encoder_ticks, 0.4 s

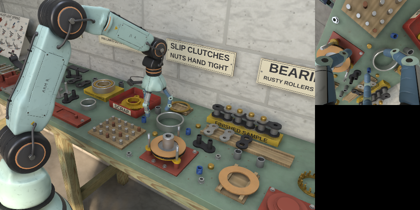R joints 13 12 98 3 59 -22, 450 -102 140, 1 0 -100, 99 14 1, 84, tips 0 -50 147, 43 25 146, -43 25 147. Torso joints 160. Base. Camera -337 -685 707, 71 51 -49, 59 -81 0
2196,2184,3164,2082,2715,1792,84,0,-50,147,43,25,146,-43,25,147,160,0,0,2048

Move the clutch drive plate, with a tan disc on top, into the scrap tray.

2355,2148,3234,2113,2692,1685,84,0,-50,147,44,26,147,-44,25,147,160,0,0,2048
